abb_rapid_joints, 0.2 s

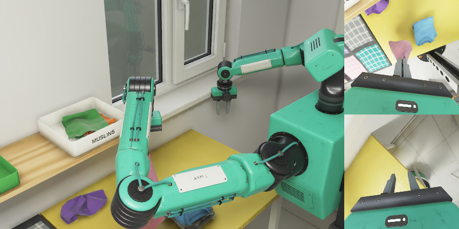R joints 100 37 -114 81 101 -73 -109, 682 -256 943, 0 0 -100, -50 -87 0, 34. L joints 119 79 -95 121 107 -108 13, 424 409 1162, 0 0 -100, -51 -86 0, 2. Torso joints 649. Base. Camera -459 1077 1907, 65 -58 -49, -67 -75 0
T_ROB_R: MoveAbsJ [99.7,37.0,-114.2,81.4,100.7,-72.9,-109.0], vmax, fine, tool0;
T_ROB_R: g_MoveTo 34.2;
T_ROB_L: MoveAbsJ [119.2,78.9,-94.7,120.5,107.4,-107.6,13.5], vmax, fine, tool0;
T_ROB_L: g_MoveTo 1.9;
Set_torso [649.0];
Set_base [0.0,0.0,0.0];

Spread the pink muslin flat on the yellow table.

T_ROB_R: MoveAbsJ [99.7,37.1,-114.2,81.5,100.7,-72.9,-109.0], vmax, fine, tool0;
T_ROB_L: MoveAbsJ [121.1,74.8,-91.8,117.1,110.5,-111.5,15.5], vmax, fine, tool0;
T_ROB_L: g_MoveTo 0.0;
Set_base [-0.1,0.0,0.0];
